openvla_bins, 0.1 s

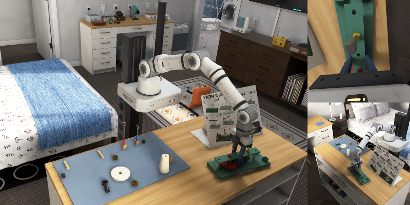R 417 257 1434, -7 88 47, 40 45 -79, 39. Base. Camera 1811, 8 -88 -47

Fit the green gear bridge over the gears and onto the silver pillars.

128 130 129 128 128 128 0 128 128 128
